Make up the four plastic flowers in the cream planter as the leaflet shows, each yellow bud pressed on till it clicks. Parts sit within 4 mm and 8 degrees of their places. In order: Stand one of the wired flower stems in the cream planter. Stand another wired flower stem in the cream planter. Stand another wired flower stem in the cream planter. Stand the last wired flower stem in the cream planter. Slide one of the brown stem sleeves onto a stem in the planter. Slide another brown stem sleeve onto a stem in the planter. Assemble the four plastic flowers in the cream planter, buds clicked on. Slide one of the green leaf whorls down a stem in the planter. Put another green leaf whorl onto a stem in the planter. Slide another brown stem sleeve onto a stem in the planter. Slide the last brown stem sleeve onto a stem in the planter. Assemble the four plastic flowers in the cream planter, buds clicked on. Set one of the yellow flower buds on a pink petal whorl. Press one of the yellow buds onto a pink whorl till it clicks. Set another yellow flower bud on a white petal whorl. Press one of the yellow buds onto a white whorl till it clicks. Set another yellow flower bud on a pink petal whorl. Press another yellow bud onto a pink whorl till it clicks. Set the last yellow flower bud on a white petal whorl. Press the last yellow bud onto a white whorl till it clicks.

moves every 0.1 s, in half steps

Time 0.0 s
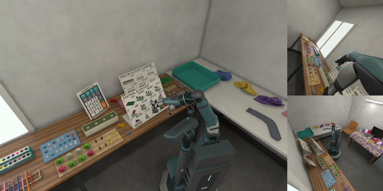C542 R526694436452588503414452516096t515488623i521606624m504606625e613743429

hold
R500498500
R500494500e500494500
R500486500e503486499
R500480500e503478499
R500474500e503474499
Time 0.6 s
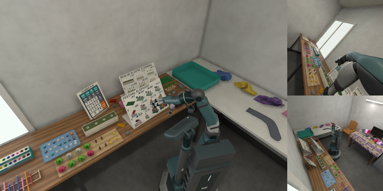C542 R526691436452588503414452516096t515488623i521606624m504606625e613740429

R500468500e500468500
R500462500e500462500
R500458500e497458501
R500452500e490456500
R500448500e484456501
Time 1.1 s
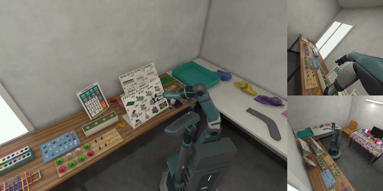C542 R526680436452588503414452516096t515488623i521606624m504606625e612730429

R500452500e490456500
R502456501e497458501
R500460500e500460500
R500464500e506462499
R500462500e503462499
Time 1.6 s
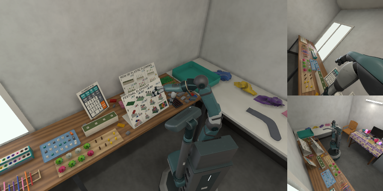C542 R526668436452588503414452516096t515488623i521606624m504606625e611718429

R500458500e497460501
R500460500e500460500
R500462500e506462499
R500460500e503460499
R500460500e503460499
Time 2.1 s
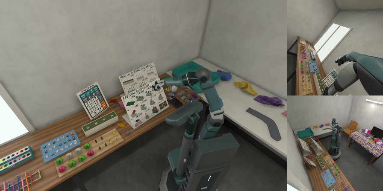C542 R526657436452588503414452516096t515488623i521606624m504606625e610707429

R500458500e497460501
R502458501e497460501
R500460500e503460499
R500462500e506460499
R500458500e500458500
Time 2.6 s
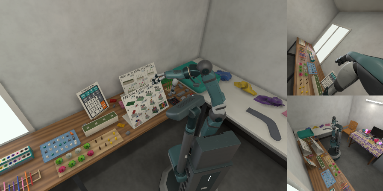C542 R526646436452588503414452516096t515488623i521606624m504606625e611696429

R500458500e500458500
R500458500e497458501
R500458500e497460501
R500460500e502460501
R500462500e506460499
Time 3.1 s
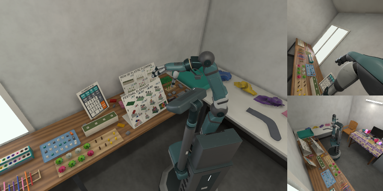C542 R526634436452588503414452516096t515488623i521606624m504606625e610684429

R502458501e500460500
R500460500e500460500
R500460500e500460500
R500460500e503460499
R500460500e503460499
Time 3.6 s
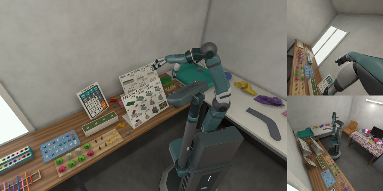C542 R526623436452588503414452516096t515488623i521606624m504606625e610673429

R500460500e503460499
R500458500e497458501
R500458500e500460500
R500460500e503460499
R502460501e503460499
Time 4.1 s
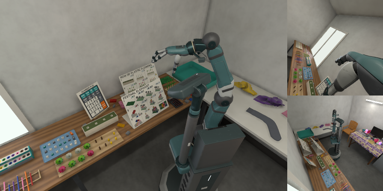C542 R526612436452588503414452516096t515488623i521606624m504606625e611662429

R502458501e500460500
R500458500e500460500
R500460500e503460499
R500462500e503460499
R500464500e506462499
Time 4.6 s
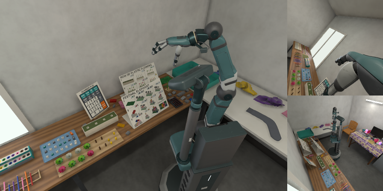C542 R526600436452588503414452517096t515488623i521606624m504606625e611651429

R500468500e513462499
R500474500e516468499
R502482501e508478498
R500488500e500488500
hold
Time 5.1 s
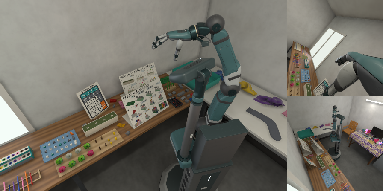C542 R526594436452588503414452517096t515488623i521606624m504606625e613643429

hold
hold
hold
R500494500
R500482500e500484500
R500470500e506468499
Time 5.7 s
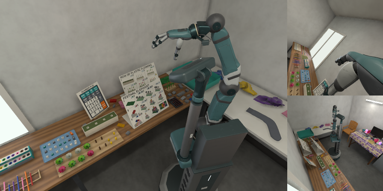C542 R526592436452588503414452516096t515488623i521606624m504606625e612642429

R502464501e506462499
R502470501e503470499
R500484500e500484500
R500496500
hold
hold
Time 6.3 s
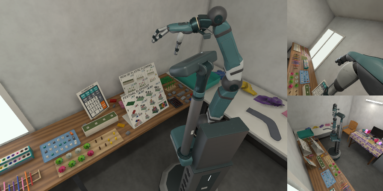C542 R526587436452588503414452517096t515488623i521606624m504606625e613636429

hold
B500500502
B499500509
B497500520
R499500497 B496500531
B495500541
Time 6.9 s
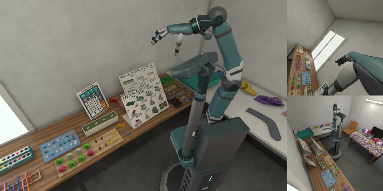C542 R525587431452588501413452512096t515488623i521606624m504606625e613636428

B494500551
B492500559
B491500565
B491499570
B491499575
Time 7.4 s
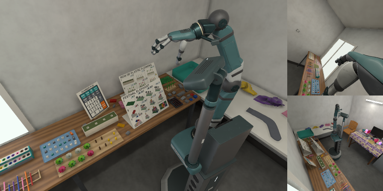C542 R525587410453588489413452491096t515488623i521606624m504606625e611636427

R500498500 B491499577
B490499578
R501500498 B490499576
B490499574
B491499571
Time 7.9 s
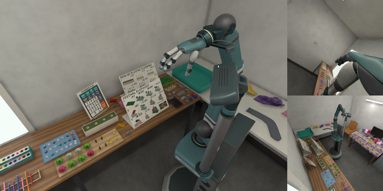C542 R532587383458588476419452466096t515488623i521606624m504606625e609636425

R500500500500500500500 B492499565
R500500500 B493499557
B493500550
B495500541
B496500532
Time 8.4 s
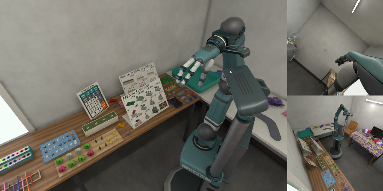C542 R542587366464588468428452450096t515488623i521606624m504606625e608636423

R498500503 B497500521
B499500510
B505500507
B515500517
B528501532
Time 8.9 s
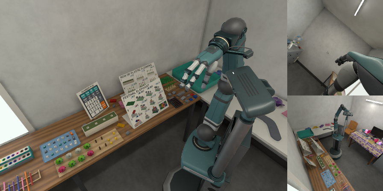C542 R543587363466588466430452446096t515488623i521606624m504606625e605636424

B540501547
B550502557
R497500501 B557503567
R498500499 B561504571
B561504570
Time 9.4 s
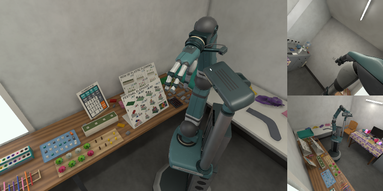C542 R529586362473588460443452433096t515488623i521606624m504606625e576636435

B559504567
B553503560
B545503550
B534502539
B521501524
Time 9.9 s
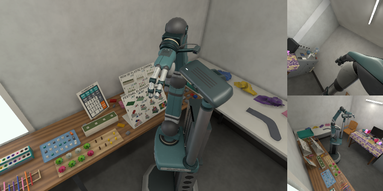C542 R513587357484588455461452421096t515488623i521606624m504606625e545636439

B509501508
R504498501
hold
hold
hold
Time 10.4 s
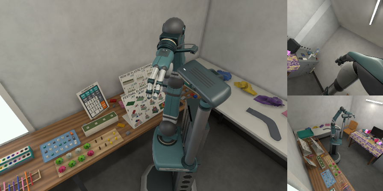C542 R513586356485588455462452421096t515488623i521606624m504606625e543636439

hold
Ri501500500
Ri502500500m501500500
Rm502500500
Rm502500500
Ri501500500
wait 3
R487500494502502501500t500511501i500485501m500488500
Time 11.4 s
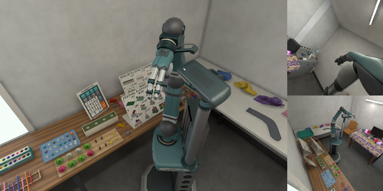C542 R513586356485588455462452421096t515488623i524605624m506606625e543636439

R472502488502506504500
R453504477502510504500t500514501i500488500m500488500
R437502471502514504500t500512500i500490500m500488500
R420504469502518504500t500512500i500488500m500488500
R406506471502520504500t500512500i500488500m500488500
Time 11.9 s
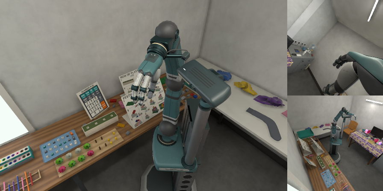C542 R501587351478588458456453423067t515505625i524586626m506589625e540634430

R397506484501524503500t500511500i500489500m500488500
R394508502499528502500t500510500i500488500m500488500
R397510529499530502500t500509500i500489500m500488500
R405508553501532503500t500509500i500494500m500495500
R415508570501532503500t500508500i500497500m500495500
